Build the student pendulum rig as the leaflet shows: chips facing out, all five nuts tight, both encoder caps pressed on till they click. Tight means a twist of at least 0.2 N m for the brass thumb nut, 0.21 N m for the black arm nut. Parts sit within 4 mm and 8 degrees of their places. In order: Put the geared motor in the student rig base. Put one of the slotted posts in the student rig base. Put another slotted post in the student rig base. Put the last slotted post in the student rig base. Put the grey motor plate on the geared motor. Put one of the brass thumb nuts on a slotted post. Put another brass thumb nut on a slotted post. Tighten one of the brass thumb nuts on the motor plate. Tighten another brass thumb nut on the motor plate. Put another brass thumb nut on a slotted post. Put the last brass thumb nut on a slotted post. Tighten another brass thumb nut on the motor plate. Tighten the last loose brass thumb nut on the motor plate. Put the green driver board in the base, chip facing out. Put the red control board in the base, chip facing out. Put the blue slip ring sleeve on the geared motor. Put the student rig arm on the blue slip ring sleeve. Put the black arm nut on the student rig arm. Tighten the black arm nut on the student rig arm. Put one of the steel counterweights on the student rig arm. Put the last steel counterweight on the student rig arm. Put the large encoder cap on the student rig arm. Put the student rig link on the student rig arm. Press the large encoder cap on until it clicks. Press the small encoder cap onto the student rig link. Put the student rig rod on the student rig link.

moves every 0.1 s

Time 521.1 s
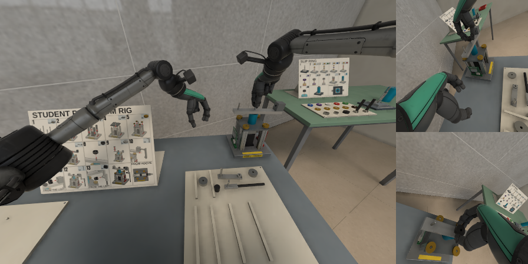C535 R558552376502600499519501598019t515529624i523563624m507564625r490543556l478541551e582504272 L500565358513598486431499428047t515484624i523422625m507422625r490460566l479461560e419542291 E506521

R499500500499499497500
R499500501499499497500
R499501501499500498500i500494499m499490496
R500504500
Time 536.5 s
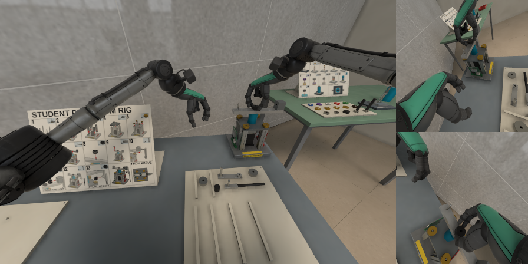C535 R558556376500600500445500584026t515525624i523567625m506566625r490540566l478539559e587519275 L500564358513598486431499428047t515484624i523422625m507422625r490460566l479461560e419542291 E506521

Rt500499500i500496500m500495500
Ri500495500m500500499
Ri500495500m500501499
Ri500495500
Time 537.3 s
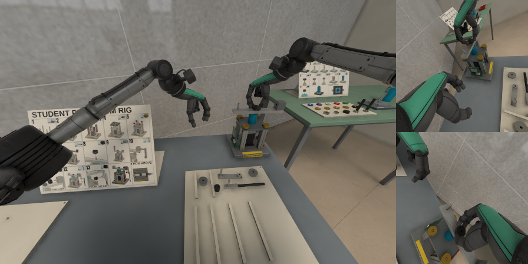C535 R558556375500600500445500584019t515528624i524561625m506564625r490540564l479539558e587519275 L500564358513598486431499428047t515484624i523422625m507422625r490460566l479461560e419542291 E506521

Rt502525491i498488495m500488495r500500497
Rt502526490i498487494m500486494r500500497l500500498
Ri498487495r500500497l500500498
Rt502525491r500500497l500501498
R500499500500503500500i497488496r500501497l500501498
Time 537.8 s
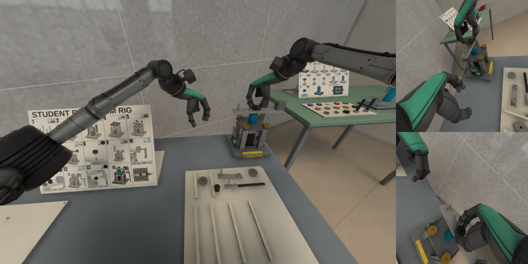C535 R558556375500600500446500584018t516528624i524559624m506564625r490540559l479540554e587519275 L500564358513598486431499428047t515484624i523422625m507422625r490460566l479461560e419542291 E506521

R501499500500508500500
R502500501500512500500r500501498l500501498e504491495
R503500501500513500500t502529489i498487495m499484493l500501498
R504500501500514500500t503533486i497485494m499483492r500501498
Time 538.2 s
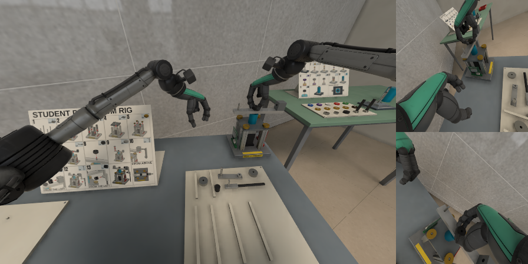C535 R558556376499600500460500592017t516529624i524559625m505564625r490541557l478541552e589516273 L500564358513598486431499428047t515484624i523422625m507422625r490460566l479461560e420542291 E506521

R504500501500515500500t503536484i497483493m499481491
R505500501500516499500r499501499
R505500500500516499500t501536483i497482492m501479490r499502499
R506500500500513499500t500535484
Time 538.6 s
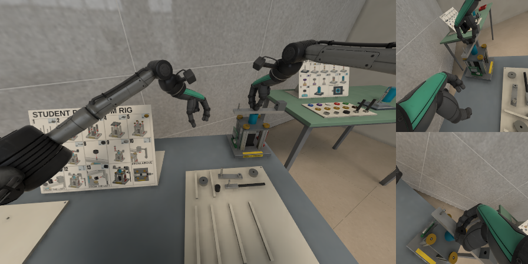C535 R558556376499600500481499598015t518531624i524558624m508564625r490543556l478542551e590513272 L500564358513598486431499428047t515484624i523422625m507422625r490460566l479461560e420542291 E506521

hold
hold
hold
R506500500500508500500i497484493
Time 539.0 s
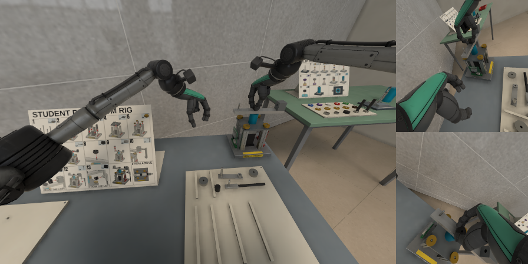C535 R558556376499600500485500599014t517531624i523557624m512564625r490543556l478542551e589512271 L500564358513598486431499428047t515484624i523422625m507422625r490460566l479461560e420542291 E506521

R506500499500515499500e496489497
R506500499500515499500e495490499
R507500499500513499500i497485494m493477489e496493499
R507500499500511499500e496494499
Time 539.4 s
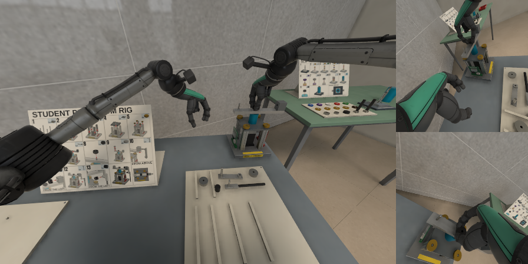C535 R558556376499600501504499600014t516531624i523557624m512564625r490543556l478542551e587508271 L500565358513598486431499428047t515484624i523422625m507422625r490460566l479461560e420542291 E506521

R507500499500510499500e495494500
R507500498500507499500
hold
Ri497486494m493476488
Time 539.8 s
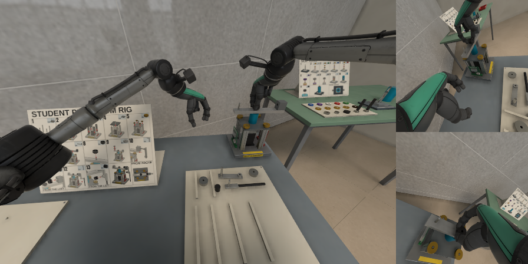C535 R558555376500600501511499599014t516531624i523557625m511564625r490543556l478542551e586506270 L500564358513598486431499428047t515484624i523422625m507422625r490460566l479461560e420542291 E506521

R507500498499501500500
hold
hold
R507500498500508499500
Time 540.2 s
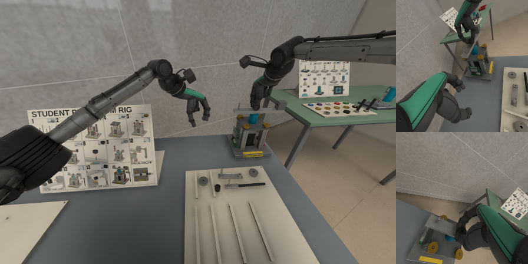C535 R558555376499600501512499599014t517531624i523557625m510564625r490543556l478542551e586507271 L500564358513598486431499428047t515484624i523422625m507422625r490460566l479461560e420542291 E506521

R507500498500514499500i498486494m494475487
R506500498499515499500
R506500498499513499500e495502503
R506500498499512499500
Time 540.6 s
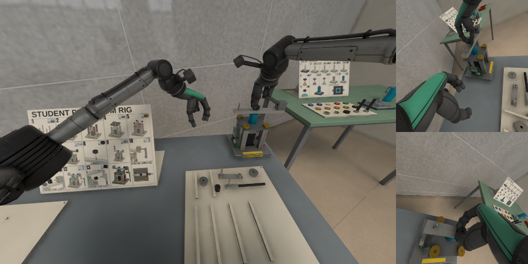C535 R558556376500600501531499595014t517531624i523556624m510564625r490543556l478542551e583506272 L500564358513598486431499428047t515484624i523422625m507422625r490460566l479461560e420542291 E506521

R506500497500511500500
R506500497500507500500i498488495m495475486
R506500497499503499500
hold
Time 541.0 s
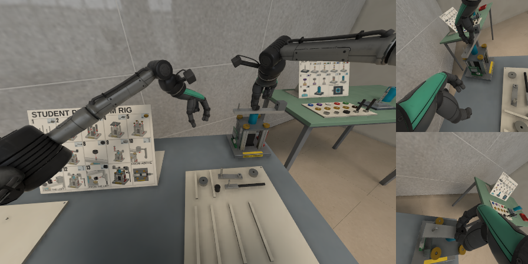C535 R557556376500600501538499592013t517532624i524555624m509564625r490543556l478542551e581506272 L500565358513598486431499428047t515484624i523422625m507422625r490460566l479461560e420542291 E506521

Ri498490496m496474486
R506500497500502500500
R506500497500508500500
R506500497499514499500
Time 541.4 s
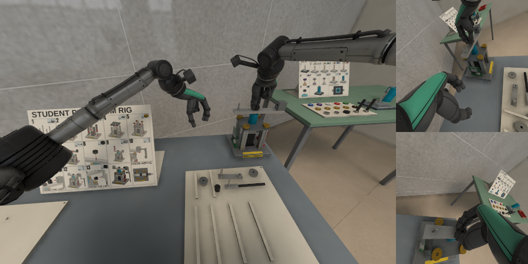C535 R557556376499600502544499590011t519534623i524555624m505564625r490543556l478542551e580506273 L500565358513598486431499428047t515484624i523422625m507422625r490460566l479461560e420542291 E506521

R506500497499515499500t497532484i497492496
R505500497499513499500
R506500496499512499500e494506505
R506500496499511500500t496530485i498491496
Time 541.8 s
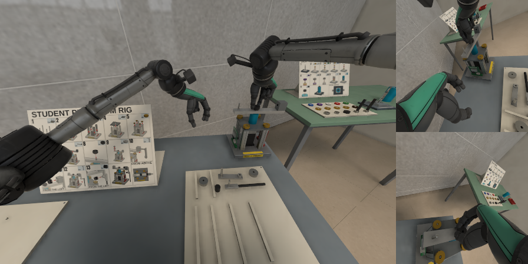C535 R557556376500600501559499581010t519534623i523555624m504565625r490543556l478542551e576507275 L500565358513598486431499428047t515484624i523422625m507422625r490460566l479461560e420542291 E506521

R506500496499508500500
hold
hold
Rt497523491i499493498m501479490
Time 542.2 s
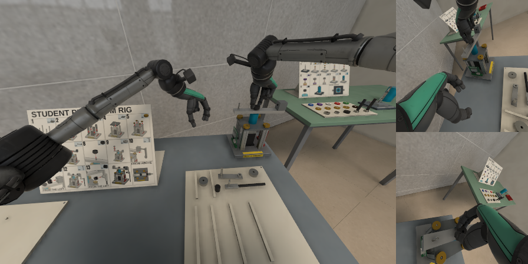C535 R557556376500600501562499578010t518534623i523555624m505565625r490543556l478542551e574508275 L500565358513598486431499428047t515484624i523422625m507422625r490460566l479461560e420542291 E506521

Rt498508497i500498499m500492497
Rt500499500i500501500m499500500
Rm498501500
Rt499499500i499501500m499501500
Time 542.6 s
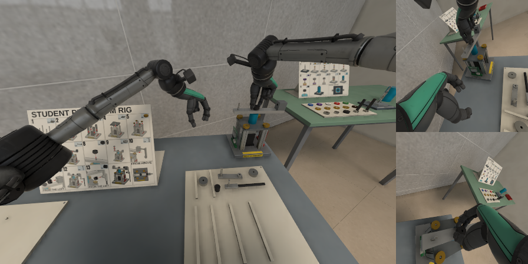C535 R558556376500600501563499578016t520531623i524558624m505567626r490543556l478542551e574508276 L500564358513598486431499428047t515484624i523422625m507422625r490460566l479461560e420542291 E506521

Rt498499500i499501500m499501500
Rt497495500i500506500m499505500r500499501l500499501
Rt495489500i500513500m501509499l500500503
Rt494488500i500515499m502506499r500498506l500499503
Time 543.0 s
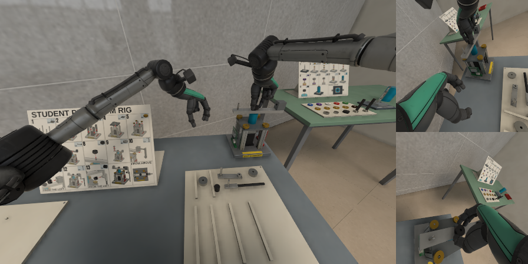C535 R558556376500600501563500578032t517523624i524568625m505574625r490542557l478541553e574508276 L500564358513598486431499428047t515484624i523422625m507422625r490460566l479461560e419542291 E506521

Ri499512500m502501500r500499504l501497504
Rt499498500i499503500r500498507l501498505
Rt500502501i500498501r500499505l500500503
R500500499500499500500r500500504l500501503
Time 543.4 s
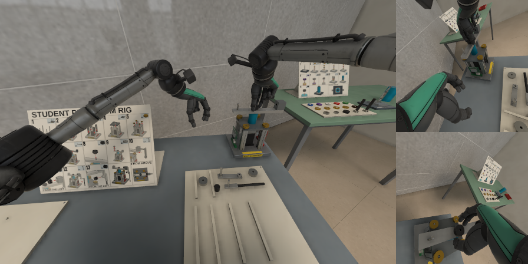C535 R558556376500600500563500578039t515520624i524574625m506573626r490540565l478539558e574508276 L500564358513598486431499428047t515484624i523422625m507422625r490460566l479461560e419542291 E506521

R500499499500494500500r500500502l501500502
R500499499500489500500l501500501
R500499500500486500500
R500500500500486500500
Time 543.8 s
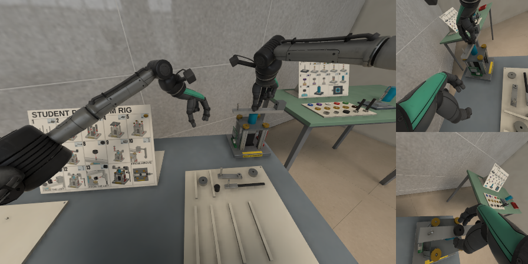C535 R559556376500600500550499587037t515521625i524573625m506573626r490540566l479539559e578508275 L500564358513598486431499428047t515484624i523422625m507422625r490460566l479461560e419542291 E506521

R499500500500486500500
R500500499500486501500
R500500499500485501500
R500499500500485500500e509501496
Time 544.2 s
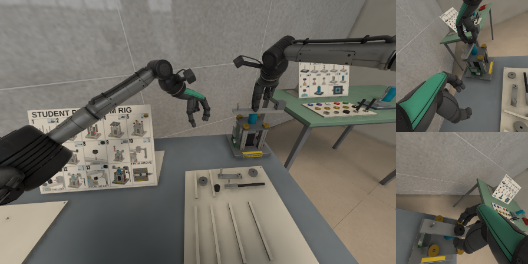C535 R558556375500600500530500595037t515521625i524573625m506573626r490540566l479539559e583509273 L500564358513598486431499428047t515484624i523422625m507422625r490460566l479461560e419542291 E506521

R500499500500486500500
R500499500500486501500
R501500500500486501500
R501500499500486500500
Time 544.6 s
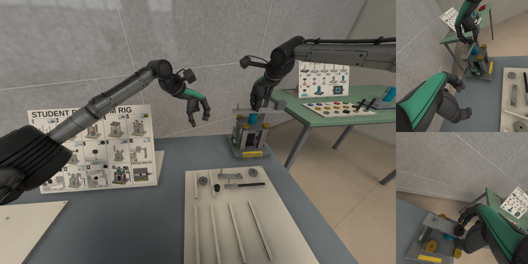C535 R559556376500600500510500600037t515521625i524573625m506573626r490540566l479539559e587510272 L500564358513598486431499428047t515484624i523422625m507422625r490460566l479461560e419542291 E506521

R500500499501486500500
R499499500501486501500
R500499500500486501500
R501499500500486500500
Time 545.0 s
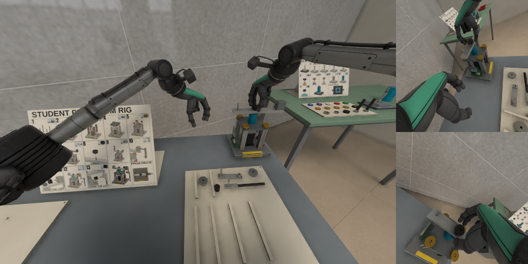C535 R559556376500600501489499599037t515521625i524573625m506573626r490540566l479539559e590513271 L500564358513598486431499428047t515484624i523422625m507422625r490460566l479461560e419542291 E506521

R500499500500486500500
R499500500500486500500
R500500500500486501500e500505501
R500500499500485501500
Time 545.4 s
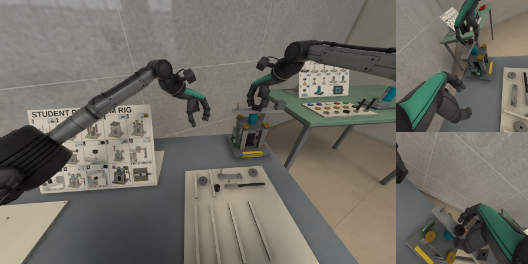C535 R559556376500600501469499595037t515521625i524573625m506573626r490540566l479539559e590516272 L500564358513598486431499428047t515484624i523422625m507422625r490460566l479461560e419542291 E506521

R500498500500485500500
R500499500500486500500
R499500500500486500500
R500499500500487500500
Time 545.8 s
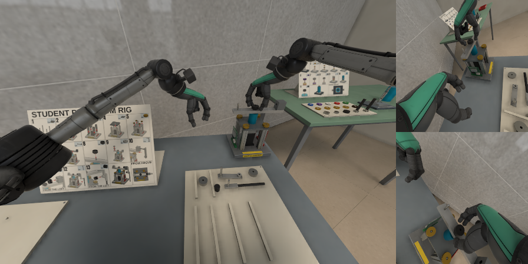C535 R559556376500600500450500586037t515521625i524573625m506573626r490540566l479539559e588519274 L500564358513598486431499428047t515484624i523422625m507422625r490460566l479461560e419542291 E506521

R500499500500492500500
hold
R500500499
hold
Rt500504500i500497500m500496500
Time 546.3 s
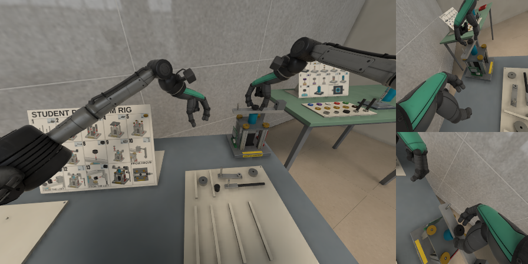C535 R559556376500600500446500584037t515521625i524573625m506573626r490540566l479539559e587520275 L500564358513598486431499428047t515484624i523422625m507422625r490460566l479461560e419542291 E506521

R500500499500499500500t500506500i500495500m500494500
R500501499i500495500m500494500
R500501499500500500500t500505500i500495500m500494500
R500500499500501500500t500505500i500495500m500494500
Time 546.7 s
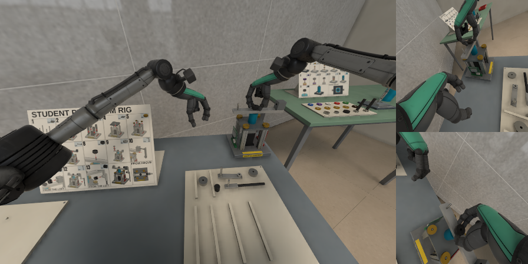C535 R559556375500600500445500584024t515527625i524566625m506565626r490540566l479539559e587520275 L500564358513598486431499428047t515484624i523422625m507422625r490460566l479461560e419542291 E506521

Rt500505500i500495500m500494500
Rt500500499i500495500m500499499
Rt501509498i499497499m500495498
Rt503525491i498490496m499488494r500501498l500500498
R500499500500501500500t504537485i497484494m499481492r500500497
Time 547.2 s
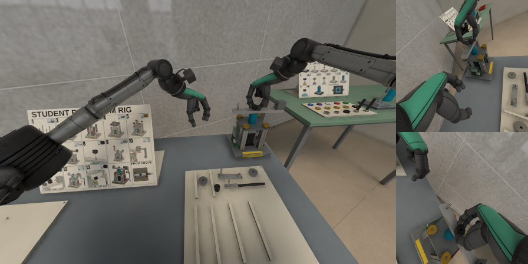C535 R559556375500600500446500584019t515530624i524563625m506564626r490540565l478540558e588520275 L500564358513598486431499428047t515484624i523422625m507422625r490460566l479461560e419542291 E506521

R501499500500506500500t503529489i498487496m499484493r500500497l501500497
R501499500500510499500r500500497
R501499499500512499500r500500497l501501498
R501500500500513500500t504530488r500500497l500501498
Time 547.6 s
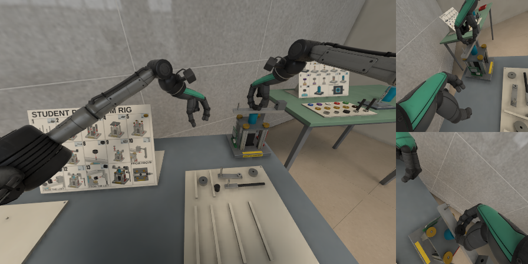C535 R559556375501600500458500591018t513530624i524562625m506564626r490540561l479540555e589519274 L500564358513598486431499428047t515484624i523422625m507422625r490460566l479461560e419542291 E506521

R501500500500515500500t505534485i498486494m500482491r500500497l500500498e504491494
R501500500500516500500t507537483i497484494m499480490l500500498
R502500500500516500500t509539481m499478489r500501497l500501498
R502500500500515500500i497485494l500501498
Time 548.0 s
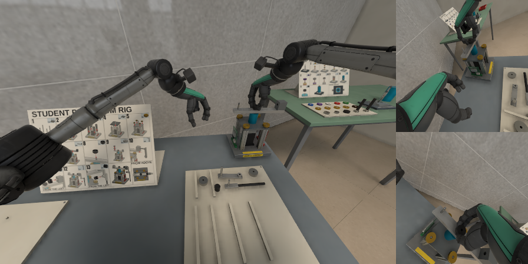C535 R559556375500600501479499598017t510530624i523561625m509565626r490541558l478541553e591515272 L500564358513598486431499428047t515484624i523422625m507422625r490460566l479461560e420542291 E506521

R503500500500510499500l500501498
hold
Rt512538481m493477488r500501499
hold
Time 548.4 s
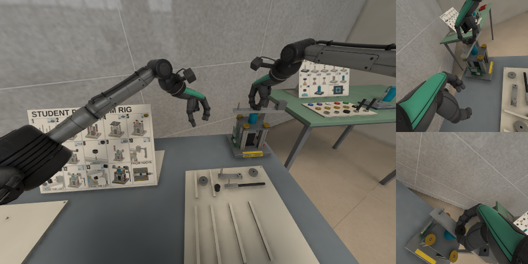C535 R559556375501600501484499599017t510531624i524561625m511565626r490541556l478542551e590514271 L500564358513598486431499428047t515484624i523422625m507422625r490460566l479461560e420542291 E506521

R502500499500501500500t513538481m494476488r500502499
R503500499500507500500
R505500500500514500500
R504500500500515500500t512537482i496481493m506486494e495490499
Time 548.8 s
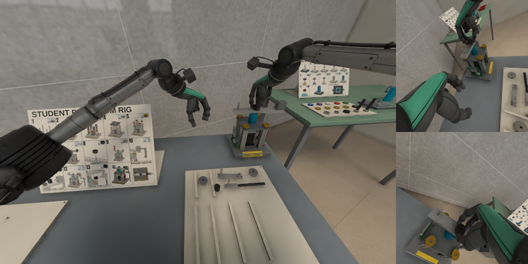C535 R559556375500600501496499600014t513532623i525563625m500559624r490543556l478542551e590513271 L500564358513598486431499428047t515484624i523422625m507422625r490460566l479461560e419542291 E506521

R503500500500513499500
R503500500500511499500t510536482i496480492m505486493
R502500500499510500500i495479491m501483491
R502500500499507500500
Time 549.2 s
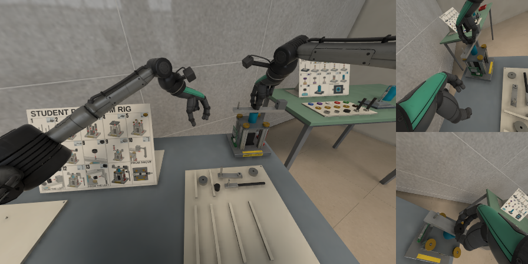C535 R559555375500600501511499599015t514532624i526564625m504561625r490543556l478542551e588510271 L500564358513598486431499428047t515484624i523422625m507422625r490460566l479461560e419542291 E506521

hold
hold
hold
R502500500500508499500
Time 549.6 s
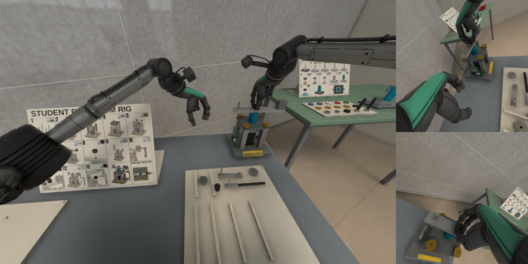C535 R559555375500600501512499599015t514532624i526564625m503561625r490543556l478542551e588509271 L500564358513598486431499428047t515484624i523422625m507422625r490460566l479461560e419542291 E506521

R502500500500515499500
R502500500500516500500i495478491m502484492
R502500500500513500500
R502500499500512500500
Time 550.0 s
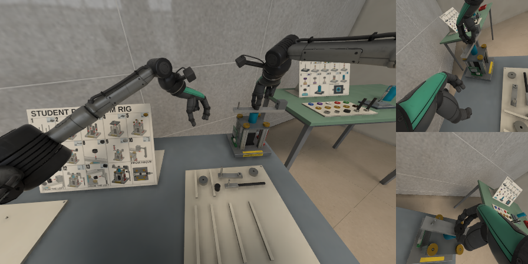C535 R559555375500600501531499595015t512532623i528562625m506562625r490543556l478542551e585508272 L500564358513598486431499428047t515484624i523422625m507422625r490460566l479461560e419542291 E506521

R501500499500511500500
R501500500499507499500t513536482i492478490m499482491
hold
hold
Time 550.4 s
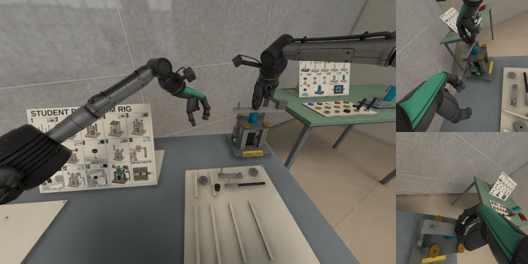C535 R559555375501600501538499592015t511532623i526562625m503562625r490543556l478542551e583507272 L500564358513598486431499428047t515484624i523422625m507422625r490460566l479461560e420542291 E506521

hold
R503500499500508500500t515536481
R504500499500515500500
R504500499500518500500e484495505
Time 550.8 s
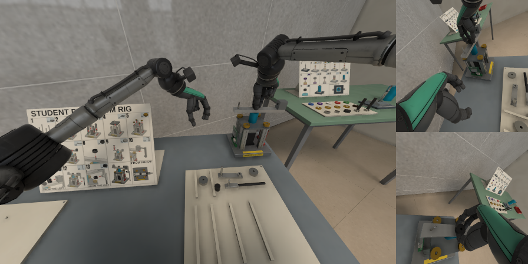C535 R559555375500600501549499587015t511532623i526562625m503562625r490543556l478542551e581507273 L500564358513598486431499428047t515484624i523422625m507422625r490460566l479461560e420542291 E506521

R503500499500517500500
R504499498500512500500t516537481
hold
hold
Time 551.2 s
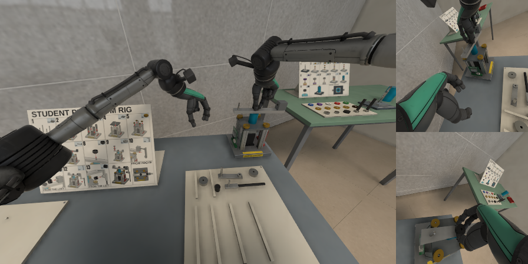C535 R558556375500600502559499581015t511532623i526562625m503562625r490543556l478542551e577506274 L500564358513598486431499428047t515484624i523422625m507422625r490460566l479461560e420542291 E506521

R504499498499502499500
hold
hold
R504500498500509500500t517537481i494477490m503481491
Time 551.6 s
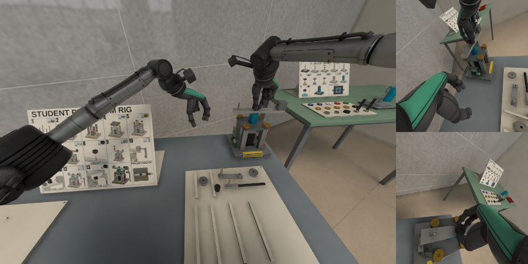C535 R558556375501600501560499580015t511532623i526563625m503562625r490543556l478542551e577506274 L500564358513598486431499428047t515484624i523422625m507422625r490460566l479461560e420542291 E506521

R504500498500515500500
R502499498500518500500m501483492
R499500499499517500500i499477491m497486494e483510509
R498500499500511500500
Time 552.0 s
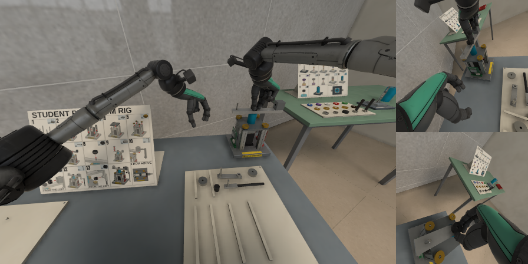C535 R559557374501600501577499564008t518533624i519564625m506549619r490543556l478542551e571509278 L500564358513598486431499428047t515484624i523422625m507422625r490460566l479461560e419543292 E506521

R499500502500504500500i501478491m500503503
R499500503t509534482i501478491m499497498
hold
Rt506526489i499482493m500496497 L502501500
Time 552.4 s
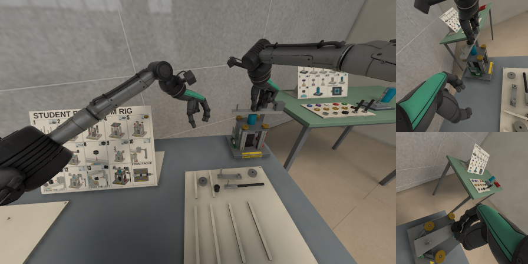C535 R560557374501600500578499562006t518534623i521565625m505546618r490543556l478542551e570510279 L500565358513598486431499428047t515484624i523422625m507422625r490460566l479461560e419543292 E506521

Rt502509497i500493498m501502502 L510506496501499501500
Rt500499500i499500500m501505503 L519512491501497502500
R497500504t501499500i500501500m501506503 L530517485501495503500
R496498504t502499500i500502500m500505502e497505503 L537520480502493503500
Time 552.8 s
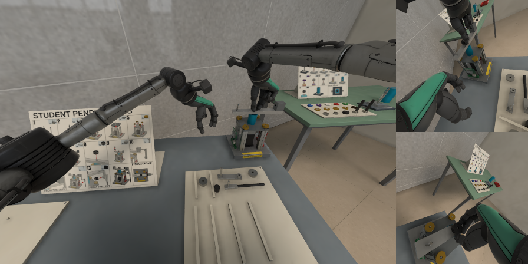C535 R559557375501600500578499562012t516530624i521566626m506549619r490543556l478542551e570510278 L509570353510599489435498424047t515484624i523422625m507422625r490460566l479461560e422544292 E506521

R496489504t502499500i500502500m500506502e497504502 L541521478502493503500e516502505
R497479503t502496500i500505500m501512503r500499501l500499501 L542523478502493503500
R497473503t500491500i501510500m501524504r500499502 L542522478502493504500
R497475500t498491500i502507500m500518503r500498506l501498505 L542523476502493504500
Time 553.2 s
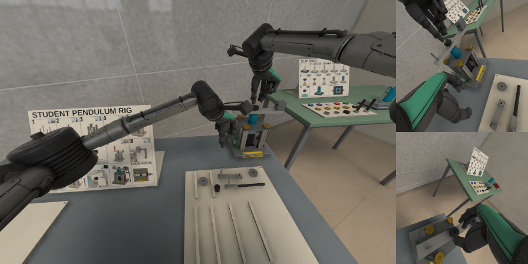C535 R559548375501600501578499562032t517523624i522574626m507567623r490542557l478541552e568510278 L527579343506600492444497417047t515484624i523422625m507422625r490460566l479461560e431545294 E506521

R499483499t498495500i502502500m500511502r500499504l501499504 L543522476503493504500
Ri501498500l501498504 L543523476503493504500
Ri501498500m500501501r500498503l500500504 L541523478503493504500e539503501
Rr500498503 L538523479502494503500e538502499
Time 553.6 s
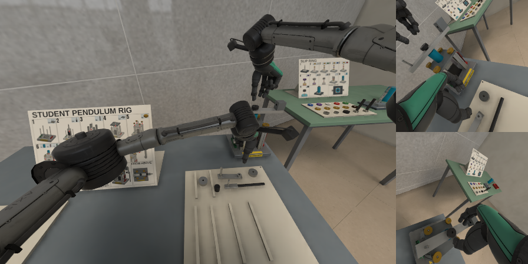C535 R559545375501600501578499563038t516520624i523573626m506573625r491540563l479539558e566509278 L544589334501600497453497412047t515484624i523422625m507422625r490460566l479461560e446547295 E506521

Rr500499503 L527523485502495502500
Rt499500500l500500501 L516521491
Rr500501501 L506513495
Rr500501501 L502504498
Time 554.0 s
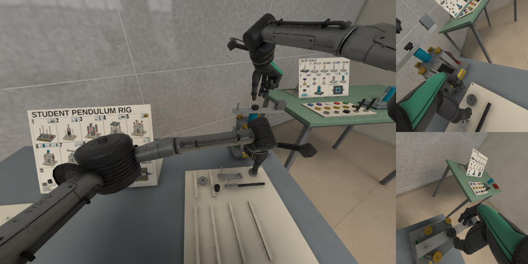C535 R559545375501600501578499563038t515520624i524573626m506573625r491540565l478539559e566509278 L551596330499600498455498411047t515484624i523422625m507422625r490460566l479461560e455549294 E506521

Rr500501501 L500501500500500500500
hold
L500501500
L500507500
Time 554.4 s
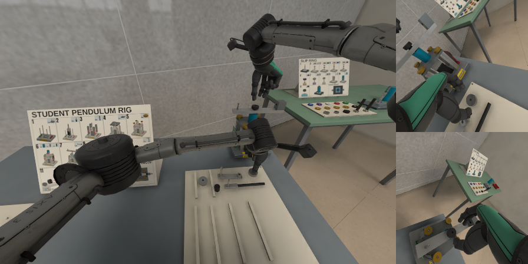C535 R559545375501600501578499563038t515520624i524573626m506573625r491540566l478539559e566509278 L551597331499600498455498410047t515484624i523422625m507422625r490460566l479461560e455549294 E506521

L501515500501499500500
L501520500
L500520500
L500518500
